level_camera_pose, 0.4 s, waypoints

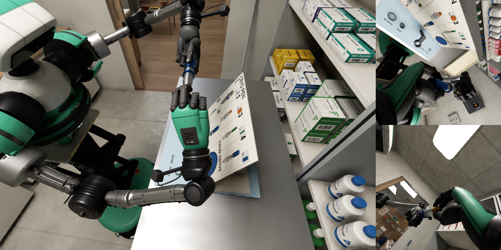R -11 279 331, 9 -1 100, -28 -96 2, 6, tips 15 37 124, 24 60 125, 6 56 125, -10 41 58, -21 41 53. L -3 275 453, -16 1 -99, -3 -100 0, 20, tips 14 -29 125, 24 -64 125, 7 -64 126, -10 -43 56, -22 -42 51. Base. Camera 704, -3 77 64, 100 3 0
R497570333509499600472404502006t500500500i500500500m500500500r500500500l500500500 L499569363484501401497400500020t500500500i500500500m500500500r500500500l500500500 B500500500

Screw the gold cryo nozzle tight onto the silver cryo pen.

R505570331511499599542409495000t503518493i498490497m500492496r499501498l500501498 L508569362487503401431428507005t505469488i497519493m498514494
